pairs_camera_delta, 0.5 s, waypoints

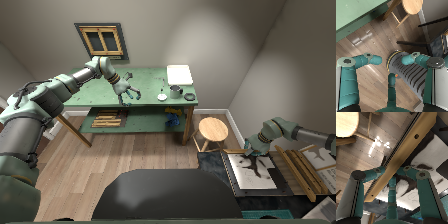R 465 231 680, 0 69 73, 6 72 -69, 24, tips 0 -25 147, 19 10 144, -10 8 147. L -201 -65 703, 42 61 67, 91 -29 -31, 46, tips 0 31 133, 27 -16 133, -27 -15 133. Base. Head 0 47. Camera 1449, 0 -68 -74

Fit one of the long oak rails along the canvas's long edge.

R: position x=+5 y=-10 z=-18 rotation rx=-0.1 ry=-1.9 rz=-2.0 grip=+7 thumb thumb_x=+0 thumb_y=-4 thumb_z=+0 index index_x=+4 index_y=+2 index_z=+0 middle middle_x=-4 middle_y=+2 middle_z=+0 | L: position x=+0 y=+0 z=+0 rotation rx=+0.0 ry=+0.4 rz=+0.0 grip=+1 thumb thumb_x=+0 thumb_y=+0 thumb_z=+0 index index_x=+0 index_y=+1 index_z=+0 middle middle_x=+1 middle_y=+0 middle_z=+0 | base forward=+0 left=+0 turn_left=+0.0 | head pan=-0.1 tilt=+0.0
